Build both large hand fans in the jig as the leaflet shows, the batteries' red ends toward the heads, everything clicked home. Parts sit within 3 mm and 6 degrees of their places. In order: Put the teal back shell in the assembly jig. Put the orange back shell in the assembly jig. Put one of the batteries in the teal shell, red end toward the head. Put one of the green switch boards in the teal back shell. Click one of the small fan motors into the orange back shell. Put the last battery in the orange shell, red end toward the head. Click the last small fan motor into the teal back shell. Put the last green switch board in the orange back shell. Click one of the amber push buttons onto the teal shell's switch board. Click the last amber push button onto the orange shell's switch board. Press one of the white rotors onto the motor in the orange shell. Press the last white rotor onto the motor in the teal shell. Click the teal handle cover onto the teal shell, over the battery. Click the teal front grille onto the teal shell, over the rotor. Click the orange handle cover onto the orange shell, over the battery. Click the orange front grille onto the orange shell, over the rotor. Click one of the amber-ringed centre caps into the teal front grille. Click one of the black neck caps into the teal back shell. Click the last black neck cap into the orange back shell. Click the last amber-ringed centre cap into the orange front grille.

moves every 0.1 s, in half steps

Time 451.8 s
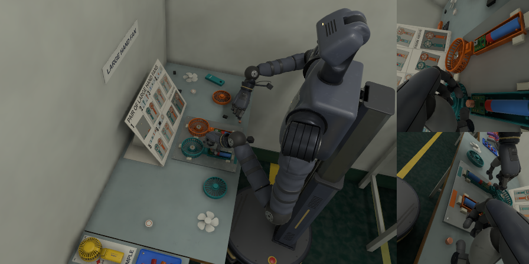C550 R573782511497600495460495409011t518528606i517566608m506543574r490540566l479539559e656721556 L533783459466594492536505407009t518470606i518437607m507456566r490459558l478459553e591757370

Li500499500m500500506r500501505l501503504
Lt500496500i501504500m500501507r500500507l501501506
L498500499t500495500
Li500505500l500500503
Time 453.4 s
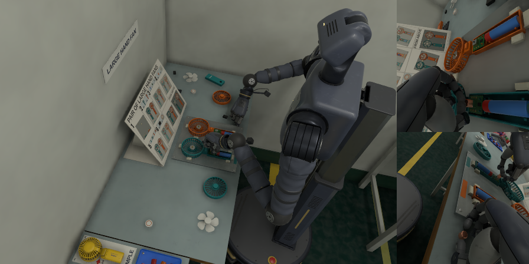C550 R573794511498600495460494409011t518528606i518566607m506543574r490540566l479539559e655727552 L533784459466594493536506407000t516459605i520448606m507457574r490460566l479461560e591757370

L499500496t502501500i500500501l500500499
R498502501 Lt502496497i501505498m500500498r500500498l500500498
Lt502492495i501508496m500500497r500500497l501500497
Lm500500497l501499497
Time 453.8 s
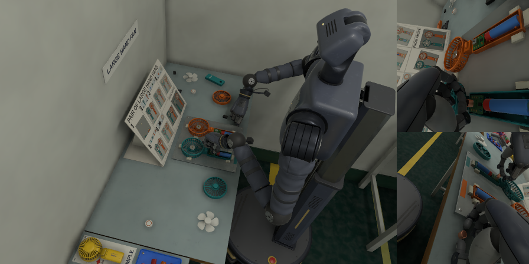C550 R573794511498600495460494409011t518528606i518565607m506543574r490540566l479539559e655727552 L532784458466594492536505407000t518459605i521449606m507457572r490460564l479461558e590757370

Rt500504500i500496500 Lt501492496m500500497r500500497
Rt500505500 L500500500m500500497r500500497l501500498
R498502501i501495500 L500496500m500500497r500500497l500500498
Ri501495500 L500494500i500507496m500500497r500500497l500500498
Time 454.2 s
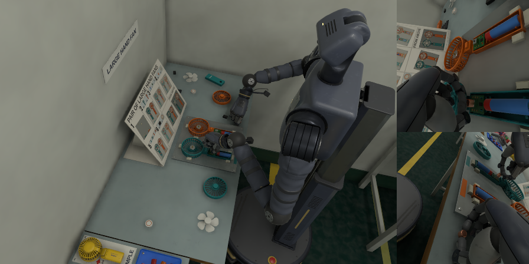C550 R573794512498600495460495409005t518532606i518562607m506543574r490540566l479539559e655727552 L532784458466594492536505407000t517459605i521450607m507457568r491460561l479461555e590757370

Rt500501500 L500490500t502492496m500500497r500500497l500500498
Rt500502500i500495500 L499476496t501496498i500504498m500500497l500499498
Rt500500499i500499499 L493460490t501499500i500501500m500500497r499499498l500499498
Rt501503497i501496497m500500498r500500498l500501498 L479448471t501499499i501500500m500499499r499498499l500499499
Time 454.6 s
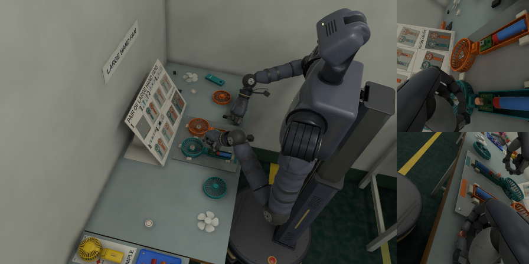C550 R573794512498600495460495409003t518533606i518558608m506543574r490540566l479539559e655727552 L531777457466594492536505407000t517460606i519449607m507457564r490459557l479460552e589757370

R499496498t501507496i502493496m500500497r500500497l501500497 L465444450t501499499m500499501r499498501l500500501
R495478495i501493496m500500497r500500497l501501497 L455448436i500501499m500499503r500499502l500500502
R485460490t500508497i501492497m500500497r500500497l501501497 L451452431m500500503r500500502
R459458472m500500497r500500497 L451454431
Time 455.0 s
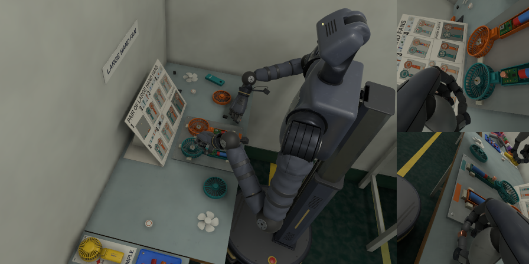C550 R570788510498600495460495409001t518534606i519557607m507543570r490541562l479540555e654726553 L521766443466594492535505407000t517460606i519448607m507456567r490458559l478459554e580754362

R433462455t501509496m500500497r500500497l500500498 L454458434l501500501
R418472445i501491496m500500497r500500497l500500498 L462468446r500500501
R415480443 L472478460m500500501
R419486444m500500497r500501497l500501498 L486488479
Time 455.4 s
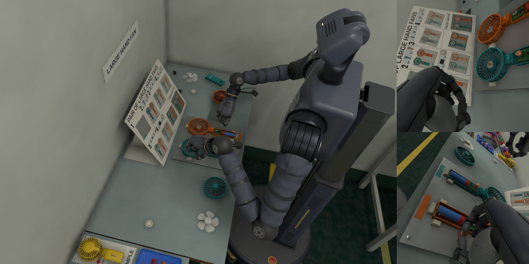C550 R554783499498600495460495409001t518534606i518557608m507543567r490540559l479540553e637735548 L514759433466594492535505407000t517460606i519448607m507456567r490458560l479459555e574749352

R425492449
R445504462
R467512478m500501498r499501499l500501499
R485510492
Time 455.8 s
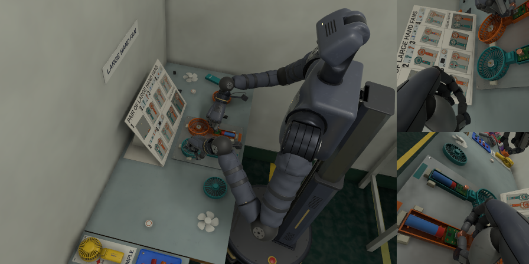C550 R541784491498600495460495409001t518534606i518557608m507544564r490542557l478542551e624739542 L513759432466594492536505407000t517460606i519448607m507456568r490458560l479459555e573749352

R497504497
hold
L500500500
hold
hold
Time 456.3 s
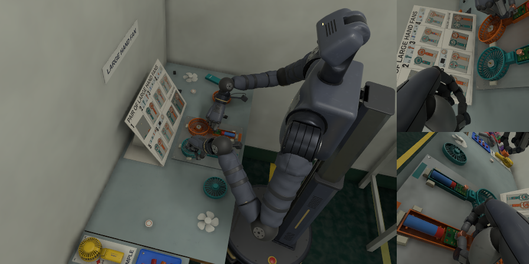C550 R541784491498600495460495409001t518534606i518557608m507544563r490542556l478542551e623740541 L513759432466594492536505407000t517460606i519448607m507456568r490458560l479459555e573749352

R500504500
R499506498
R499508498
R500508500
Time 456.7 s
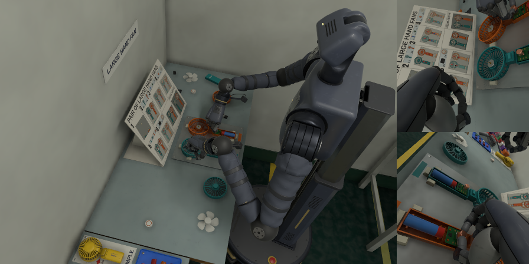C550 R541786490498600495460495409001t518534606i518557608m507544563r490542556l478542551e623740541 L513759432466594492536505407000t517460606i519448607m507456568r490458560l479459555e573749352

R500508500
R500506500
R500506500
R500508500
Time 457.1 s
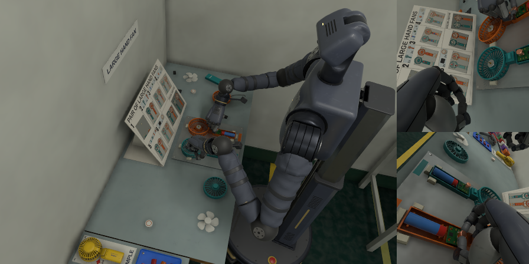C550 R541787490498600495460495409001t518534606i518557608m507544563r490542556l478542551e623740541 L513759432466594492536505407000t517460606i519448607m507456568r490458560l479459555e573749352

hold
hold
hold
R500502500t500504499i501495498
R500498500t499500500i500499500
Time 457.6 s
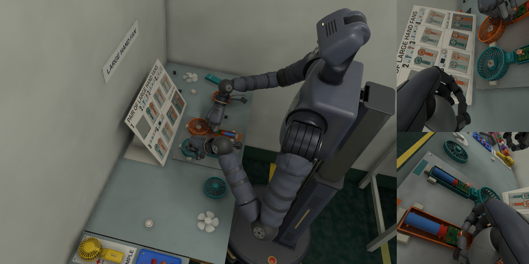C550 R541787490498600495460495409002t518534606i518557608m507544563r490542556l478542551e623740541 L514759432466594492536505407000t517460606i519448607m507456568r490458560l479459555e573749352

R500496500t500498500i500501500
R500494500t500497500i499503500
R498486501t501496501i500504499
R497482503t500497500
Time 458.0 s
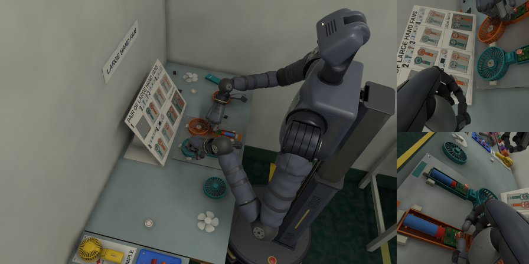C550 R541785491498600495460495409007t518530607i518561608m507544563r490542556l478542551e623740541 L513759432466594492536505407000t517460606i519448607m507456568r490458560l479459555e573749352

R499488502t500499500i500503500m500499504r500499502l500499501
Rm500499507r500499504l500500503
R500498500t500501500m500499507l500499504
Rm500500506r500499506l501497504
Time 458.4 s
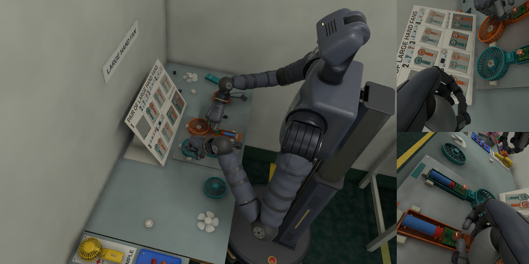C550 R541784491498600495460495409008t518530606i518563608m507543569r490541560l478541554e623739542 L513759432466594492536505407000t517460606i519448607m507456568r490458560l479459555e573749352

Rt500504500i500496500m500500505r500499506l501498506
Rt499505500i500495500
Rt500504500i501495500
Rt500503500i501495500
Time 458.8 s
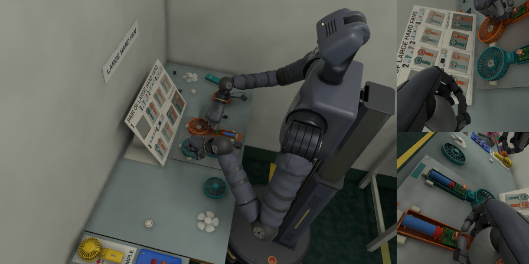C550 R541784491498600495460495409001t517535607i519558608m507543574r490540566l479539560e623739542 L513759432466594492536505407000t517460606i519448607m507456568r490458560l479459555e573749352

Ri500495500
Rt500502500i500495500
Rt500502500i501495500
Rt500503500
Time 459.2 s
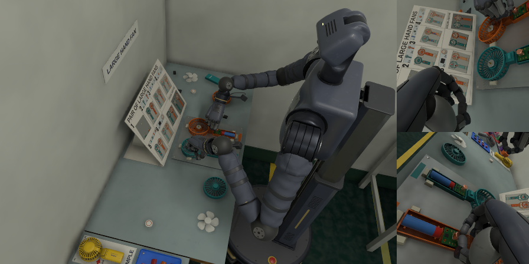C550 R541784491498600495460495409000t518537607i519552608m507543574r490540566l479539560e623739542 L513759432466594492536505407000t517460606i519448607m507456568r490458560l479459555e573749352

Rt500503500
R500502500t500504500
R500506500t500505499
R500518500t500502498i500498498m500500499l500500499
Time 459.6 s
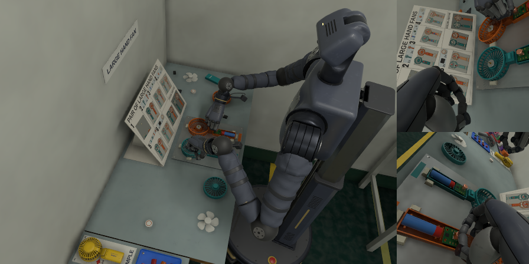C550 R540784491498600495460495409000t517540607i520551608m507543574r490540566l479539560e623739541 L513759432466594492536505407000t517460606i519448607m507456568r490458560l479459555e573749352

R500526500t500502498i500497498m500500497r500501498l500500497
R500534500502500499500t501505497i501494497r500500497
R502540501t501508497i501492497m500500497r500500497l501500497
R502540501t501509497i501492497m500500497r500500497l501501498 Lt500497499i500502499
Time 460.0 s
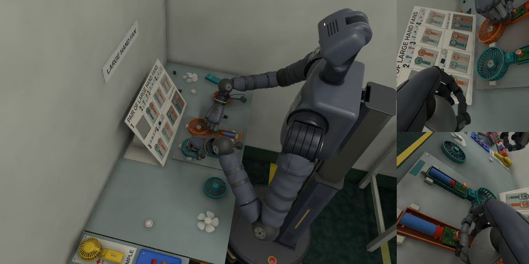C550 R540785490497600495459494409000t517540604i521550605m507543571r490540563l479539557e623740541 L514759432466594492536505407000t517460606i519448607m507456568r490458560l479459555e573749352

R505536503m500500497r500500497l501501498
R507518504m500500497r500500497l501501498
R507502504m500500497r500501497l500500498 Lt501498499
R505498503m500500497l500500498 Lt501499499
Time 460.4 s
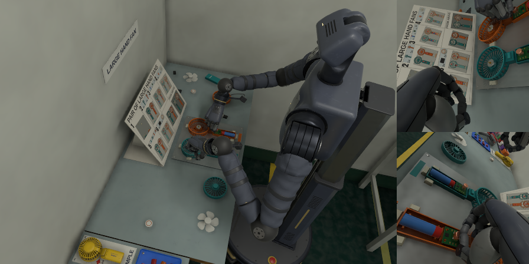C550 R540785491498600496460495409000t517540605i520550606m507543567r490541559l479540554e622740541 L513759432466594492536505407000t517460606i519448607m507456568r490458560l479459555e573749352

Rm500500497r500501497l500500498
Rt502509496l500501498
R502502501m500501498r500501498
Rt502508496
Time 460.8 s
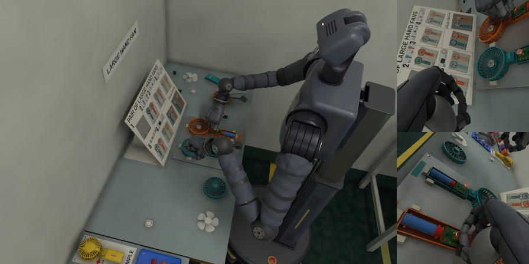C550 R540785491498600496460495409000t517540606i520550607m507544564r490542557l478541551e623740541 L514759432466594492536505407000t517460606i519449607m507456568r490458560l479459555e573749352

R500500500t501502498i500500498m500500502r500500501l500500501
R500496500t500491501i498513501m500500506r500499504l501498505
R500494500t500482501i497522501m500500507r500499508
R501490502t499482502i497520501m500500505r500499507l500499506 Li500501499
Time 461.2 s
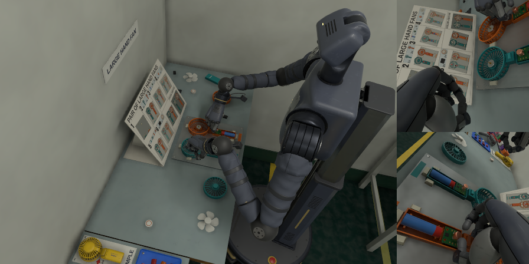C550 R541784491498600496460495409012t517528607i517567608m507544570r490541563l479539556e623740541 L513759432466594492536505407000t517460606i519449607m507456568r490458560l479459555e573749352

R497476511500504500500t500488500m499500505
R493462525500510500500r500500502l500500502
R483468551500522500500r500500501l501500501
R475482574500532500500m500500501
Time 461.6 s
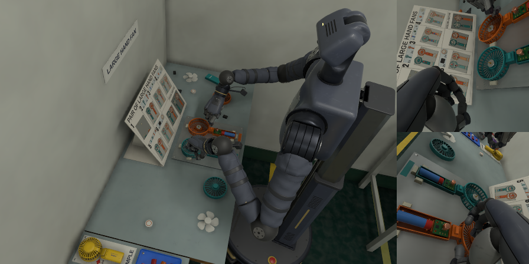C550 R538778499498600496449495414023t517520606i516574608m506544574r490540566l479539559e624737544 L513759432466594492536505407000t517460606i519448607m507456568r490458560l479459555e573749352

R473494587500536500500
R473500587500536500500
R473502587500538500500
R472504585502538499500
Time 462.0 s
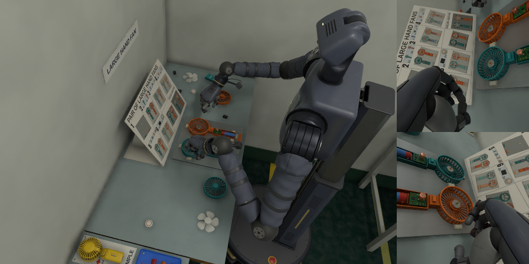C550 R532777519497600497427495432023t517520606i516574608m506544574r490540566l479539559e627734548 L513759432466594492536505407000t517460606i519448607m507456568r490458560l479459555e573749352

R475504586502538499500
R473502587500538500500
R472504585500536500500
R472504585502536499500
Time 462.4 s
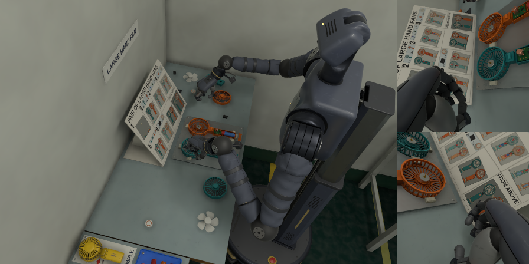C550 R526778538497600497410496456023t517520606i516574608m506544574r490540566l479539559e627733550 L513759432466594492536505407000t517460606i519448607m507456568r490458560l479459555e573749352

R473502587502538499500
R473504587502538499500
R472504585502538501500
R472504585502536501500
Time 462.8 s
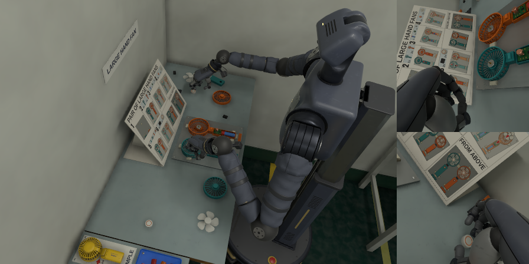C550 R520779557497600499401496484023t517520606i516574608m506544574r490540566l479539559e624732550 L513759432466594492536505407000t517460606i519448607m507456568r490458560l479459555e573749352

R472502585502536499500
R473502587500538500500 Lt500497500i500502500
R472504585500538500500
R472504585502538499500 Lt501498499
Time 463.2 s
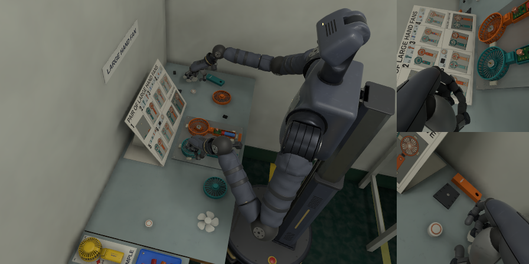C550 R515780574497600499400497509023t517520606i516574608m506544574r490540566l479539559e616730550 L513759432466594492536505407000t517460606i519448608m507456568r490458560l479459555e573749352

R473502587502538499500
R474502584502536499500
R477502571502532499500
R481502555502524499500
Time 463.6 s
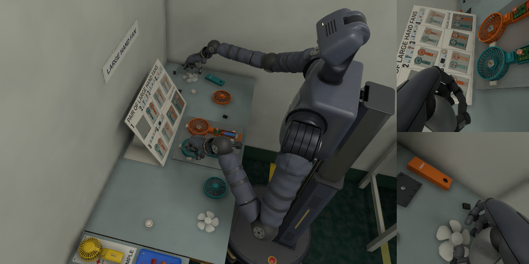C550 R509781594498600500407498537023t517520606i516574608m506544574r490540566l479539559e605725549 L513759432466594492536505407000t517460606i519448608m507456568r490458560l479459555e573749352

R488500532502514499500
hold
hold
hold
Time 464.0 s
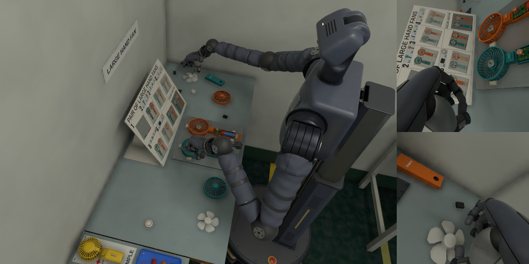C550 R509781597498600501409498541023t517520606i516574608m506544574r490540566l479539559e601723549 L514759432466594492536505407000t517460606i519448608m507456568r490458560l479459555e573749352

R502518499
R502538499
R499546498
R499544498501500502500
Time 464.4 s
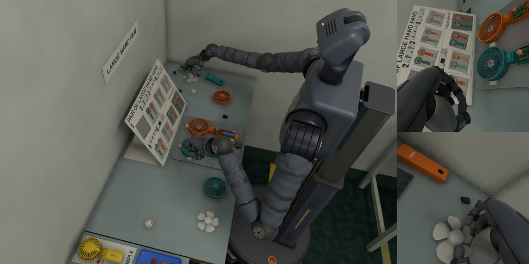C550 R509787597498600501409498541023t517520606i516574608m506544574r490540566l479539559e599724547 L513759432466594492536505407000t517460606i519448608m507456568r490458560l479459555e573749352

R500536500
R500526500
R499512498
hold
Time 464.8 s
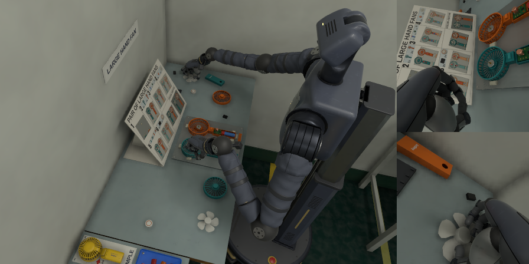C550 R509793596497600501409497541023t517520606i516574607m506544574r490540566l479539559e596724545 L513759432466594492536505407000t517460606i519448608m507456568r490458560l479459555e573749352

Lt500499499
hold
Rt500504500i500496500
Rt500505500i500495500 Li501501499
hold
Ri501495500
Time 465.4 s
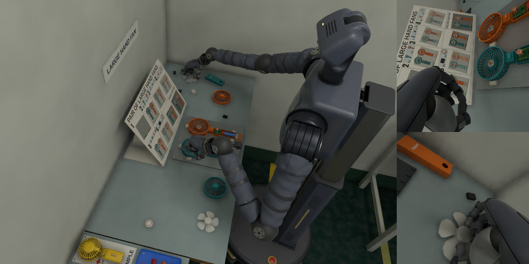C550 R509793596497600501409497541018t517524606i517570607m506544574r490540566l479539559e596724545 L514759432466594492536505407000t517460606i520449607m507456568r490458560l479459555e573749352

Ri501495500 Li500501499
Rt501502500
Rt501503500i500501500 Lt501498499
Rt500501500i500498499
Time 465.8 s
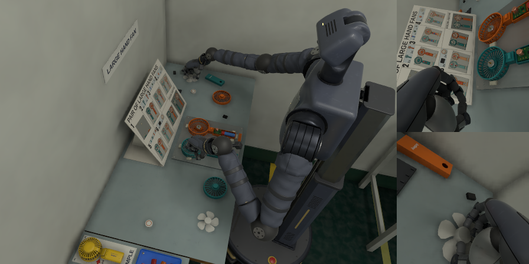C550 R509793596497600501409497541014t517526606i518567608m506544574r490540566l479539559e596724545 L513759432466594492536505407000t517460606i520448607m507456568r490458560l479459555e573749352

Rt500507498i501491496m500500498r500500498l500500498
Rt501512495i502485493m500500497r500500497
R500498500t502515494i503484492m500500497l500500497
R502478493t502516494i503483492m500500497r500500497
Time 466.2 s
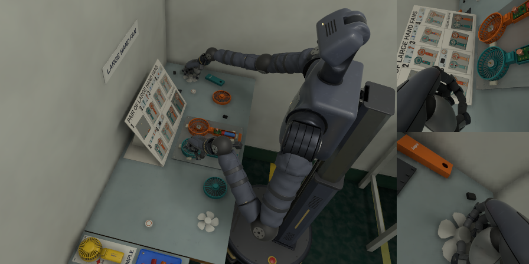C550 R509793596497600501409497541012t517527606i518565607m506544571r490540563l479539557e596724545 L513759432466594492536505407000t517460606i520448607m507456568r490458560l479459555e573749352

R505460480m500500497r500500497l501501498
R515460452500504500500m500500497r500500497l501501498
R524472424500508500500m500500497r500500497l500501498
R529482406500510500500
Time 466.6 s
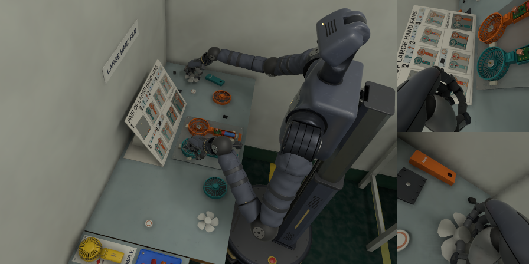C550 R512786586497600502410497544012t518528606i517565608m506544567r490540560l479540554e609731546 L513759432466594492536505407000t517460606i520448607m507456568r490458560l479459555e573749352

R529488398498510501500t500516493m500500497r500501497l500500498
R530492396498510501500
R528492394500510500500m500500497l500501498
R526492393499510498500m500501498r499501499
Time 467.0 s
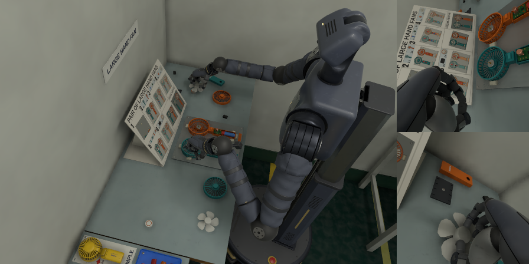C550 R518784566497600502413496550011t518528606i517565608m506544565r491541557l479540552e621739541 L513759432466594492536505407000t517460606i520448607m507456568r490458560l479459555e573749352

R521494392498510499500
R517494391498510501500
R513494392500510500500r500502499
R507492392499510498500 Lt500497499i500502499
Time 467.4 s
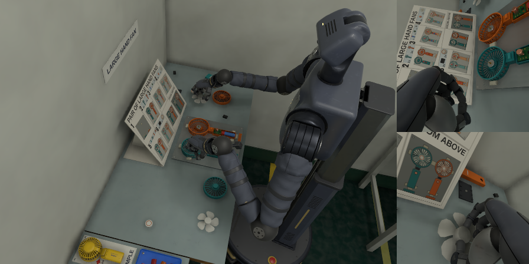C550 R522782540497600502418496557012t518528606i517565608m506545563r490542556l478542551e624747531 L513759432466594492536505407000t517460606i520448607m507456568r490458560l479459555e573749352

R502492391499512498500
R498494390499512498500
R493494390499510498500e470518440 Lt500498499
R493494394500508500500e467510449 Lt501498499
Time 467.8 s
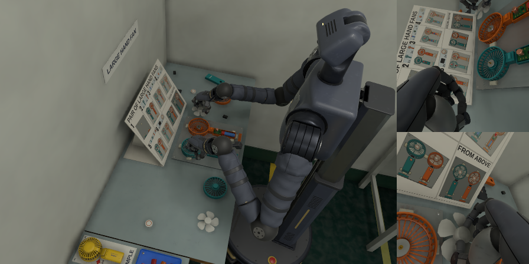C550 R522780518498600502423497564012t518528606i517565608m506545563r490543556l478542551e618752517 L513759432466594492536505407000t517460606i519448607m507456568r490458560l479459555e573749352

R492498400500510500500e464502462
R493508419500508500500e470502469 Lt501499499
R495518447500504500500
R499516473499502498500
